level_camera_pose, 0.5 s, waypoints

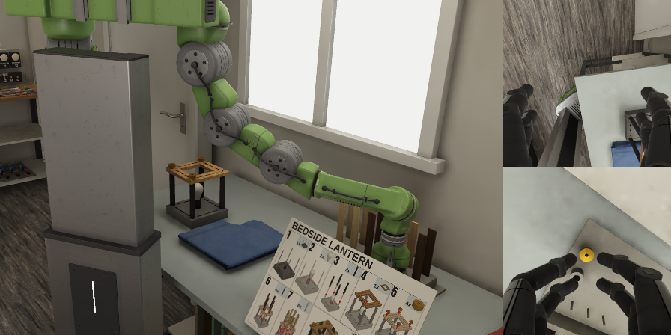R 374 733 1099, -1 100 1, -96 -1 28, 24, tips 18 -20 147, 18 20 147, -18 20 146, -18 -20 147. L -589 485 1821, 0 100 0, 85 0 52, 126, tips 18 74 147, 18 -74 147, -18 -74 147, -18 74 147. Base. Camera 826, 1 34 94, 100 -4 0
R593683525499600501404499528024t500500500i500500500m500500500r500500500 L353621705500600500585500552126t500500500i500500500m500500500r500500500 B500500500

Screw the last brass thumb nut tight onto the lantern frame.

R593699525500600500404500528025t500501500i500499500m500499500r500501500
